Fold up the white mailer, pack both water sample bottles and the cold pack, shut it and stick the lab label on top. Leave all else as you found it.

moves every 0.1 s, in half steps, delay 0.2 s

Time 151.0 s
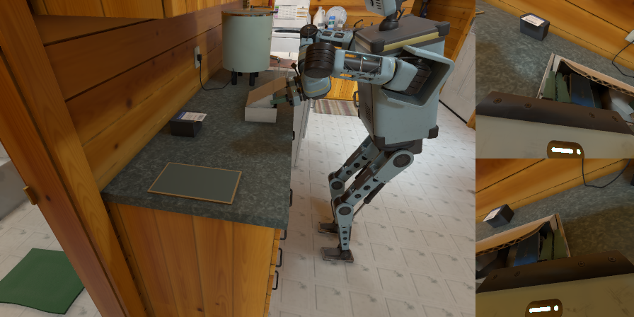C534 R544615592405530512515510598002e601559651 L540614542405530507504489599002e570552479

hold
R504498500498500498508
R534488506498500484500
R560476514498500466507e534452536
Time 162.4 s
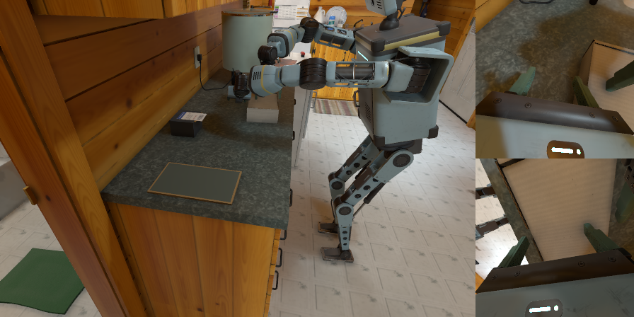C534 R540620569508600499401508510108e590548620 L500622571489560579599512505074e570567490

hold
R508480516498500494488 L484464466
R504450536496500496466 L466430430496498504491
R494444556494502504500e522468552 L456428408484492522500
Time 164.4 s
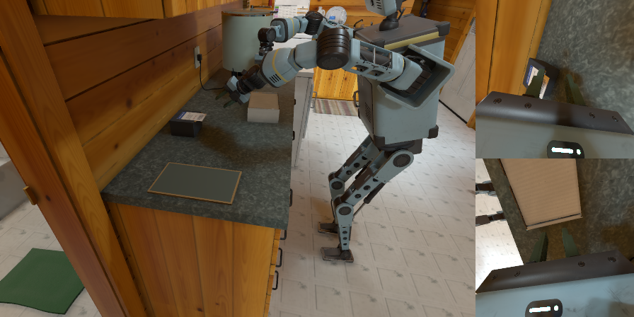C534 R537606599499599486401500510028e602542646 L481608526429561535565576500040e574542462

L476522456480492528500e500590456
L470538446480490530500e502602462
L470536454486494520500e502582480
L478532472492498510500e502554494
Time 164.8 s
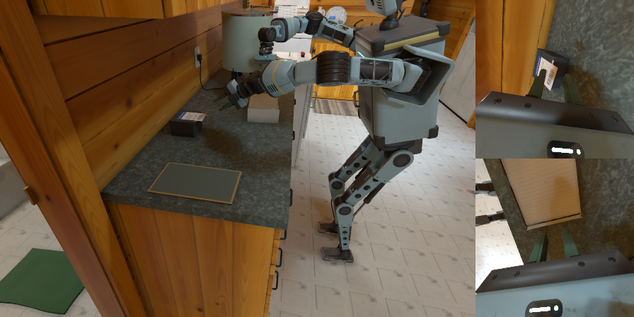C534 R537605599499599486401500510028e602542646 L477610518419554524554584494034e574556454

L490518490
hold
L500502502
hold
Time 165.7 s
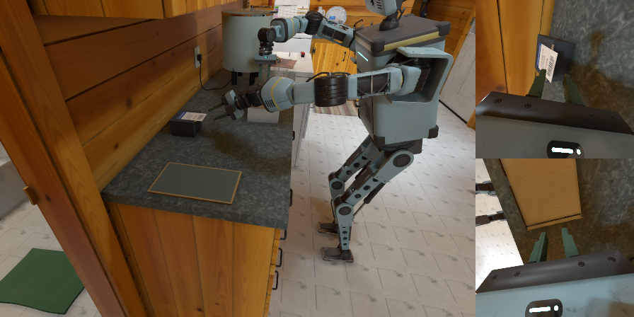C534 R536605598499599486401500510028e602542646 L472616511414547519546588490034e574568451

L464510504e494530532
L476504504e496520526
L482500504500500502479e498512520
L488494504e498502512
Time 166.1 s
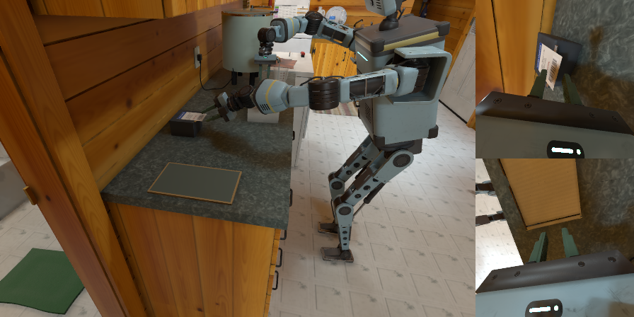C534 R536606599499599486401500510028e602542646 L464619512413547516546588491031e572575459

L494492500500500500483e498496504
L496484500e500492500
L500494500500500498500
hold
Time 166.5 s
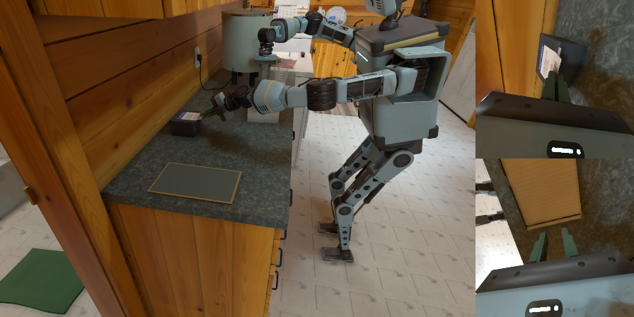C534 R537606599499599486401500510028e602542646 L461618513413546516545589491001e572575462

L498494500
L496486502
L492472502
L488460504
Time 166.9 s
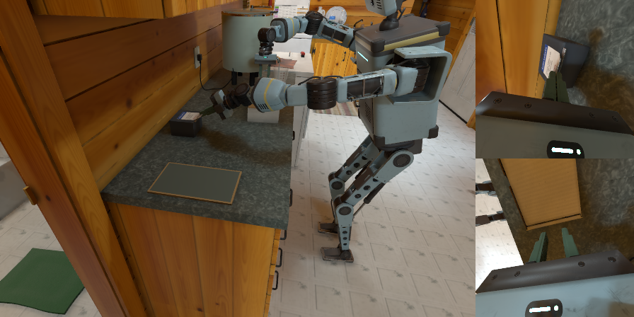C534 R536606598499599486401500510028e602542646 L461617513413547516546588491000e572575462

L486452502
L486440502
L488436502
L494456502
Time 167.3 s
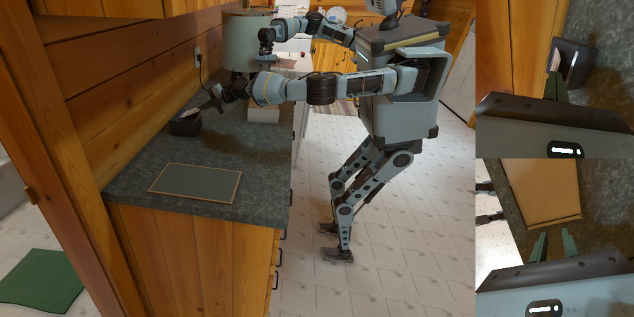C534 R536605599499599486401500510028e602542646 L459609513413547517546588491000e571571464

hold
hold
hold
hold
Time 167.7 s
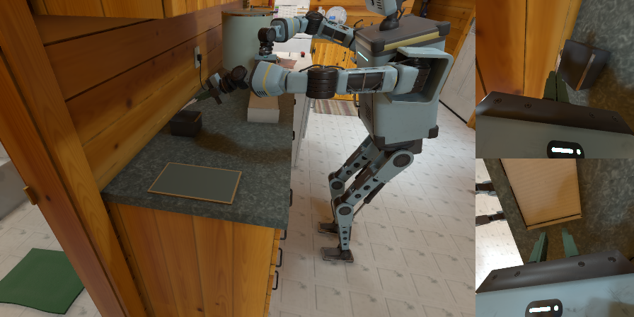C534 R537606599499599486401500510028e602542646 L457600514413547516546588491000e571567465

L540490524500522500500e508482458
L582484552500546500500e518472422
L610488564500560498500e524472418
L620502572498564498500e524476434
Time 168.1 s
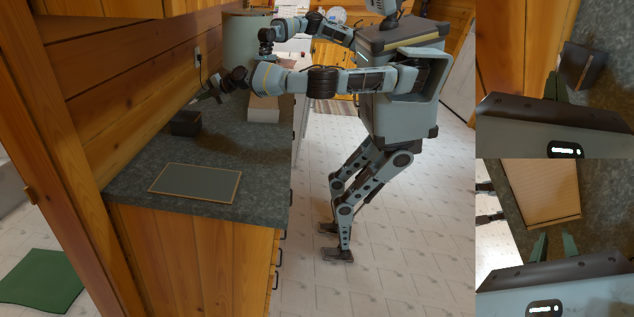C534 R536606599499599486401500510028e602542646 L460599516414547522546588488000e571565461

L610502570498560500500
L596506562500552498500
L588504556500550498500
L594504558498552498500e508544480
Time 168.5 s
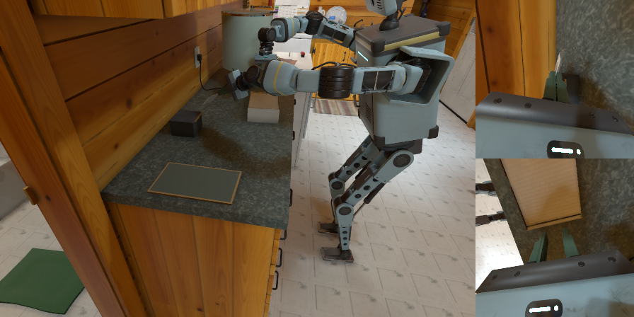C534 R537605598499599486401500510028e602542646 L483598530431548555537588469000e576560447

L604504566500558500500
L612504570500562500500
L620504576500566498500
L626504580498570498500
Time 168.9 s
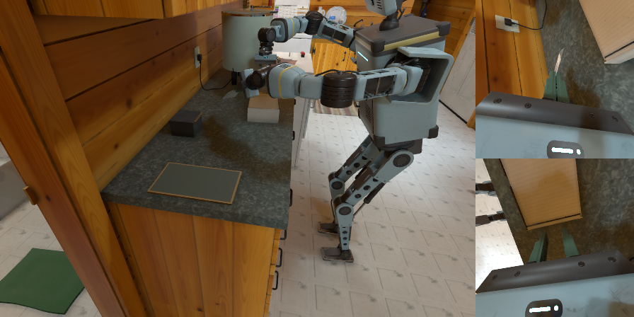C534 R537605598499599486401500510028e602542646 L503599543457549576523587457000e578567444

L626506580498570500500
L594516556502552500500
L542534518506524498500
L506548486512506498500
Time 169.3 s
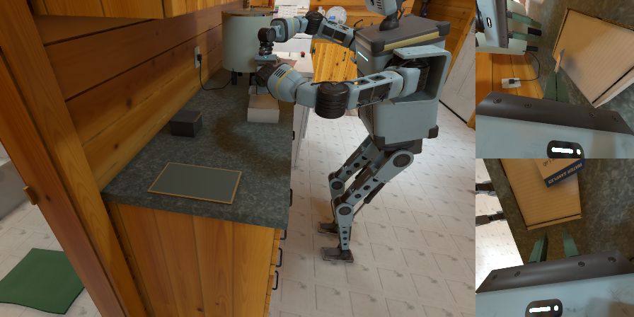C534 R536605598499599486401500510028e602542646 L529600560499550587500587450000e576576450

L496552474516502498500
R498510476 L496550474518500498500
R498524442 L496540480518500498500
R496534418 L498534484518500498500
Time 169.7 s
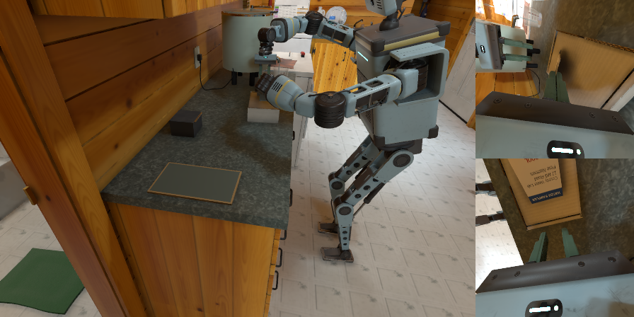C534 R536606598499599486401500510028e602542646 L534609560509543590496590457000e578586450

R496536412500498500500e470510444 L498526488518500498500
R496538428 L500518494514500498500
R500542454
R500542476 L500500502
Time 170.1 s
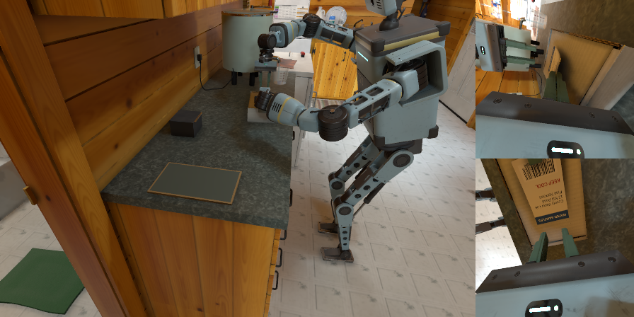C534 R536612583499599486400500510028e596544637 L533616556509530595497595470000e582597448

R500536492
R500526498
R500518498
R500514500
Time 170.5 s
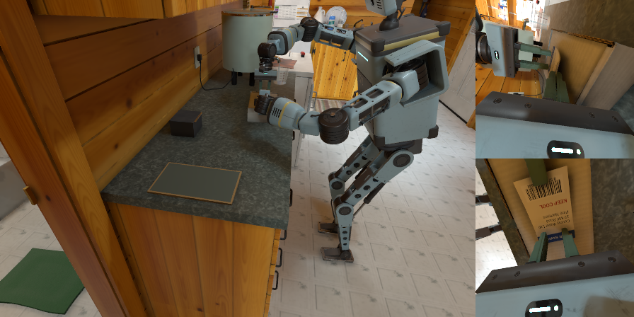C534 R536620577499599486400500510028e593549632 L533617556510527596497596473000e583599449

hold
R500514500
hold
L500500500500500500512
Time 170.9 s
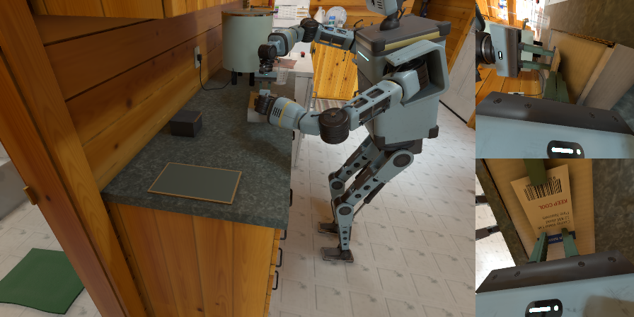C534 R536621577498599486400499510028e593549632 L534617556509528596497596473000e583599449

L500498500
L498496498500500500511
L494488472
L490478432498500500510
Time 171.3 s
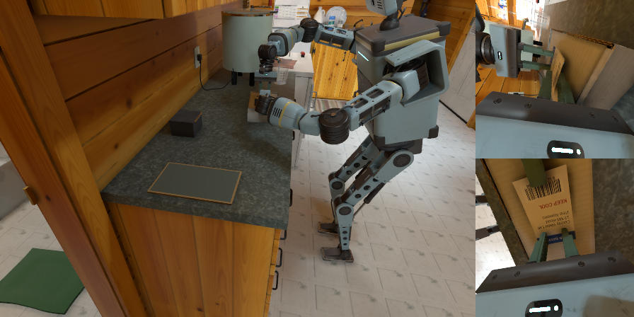C534 R536621577498599486400499510028e593549632 L534617556509528596497596473012e583599449

R500504496 L488468402492500500500
R500490488 L488464398486500500511
R496486468 L488464404480502502500
R494490448e488494458 L488464402478502502500
